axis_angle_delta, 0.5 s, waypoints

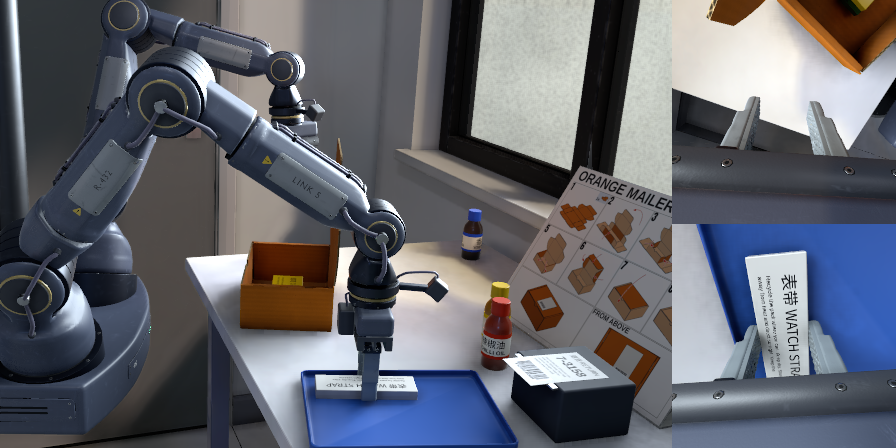R 529 -274 819, 1 0 -100, -1 -100 0, 44. L 424 251 973, 8 -7 -99, -84 -54 -3, 44. Base. Camera 389 -1244 1328, 8 96 -28, 100 -7 5

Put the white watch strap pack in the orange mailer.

right position: 0.0 0.0 4.4; gripper: 4.1
left position: 0.0 0.0 0.0
base: 0.0 0.0 0.0
